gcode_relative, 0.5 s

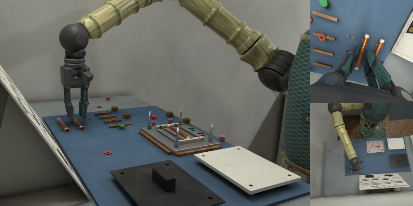R 805 -436 51, -1 0 -100, 99 -13 -1, 26. Base. Camera 1186 524 342, -56 -79 -24, -82 57 3

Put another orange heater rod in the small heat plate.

G91 G1 X-0.4 Y0.3 Z-18.6
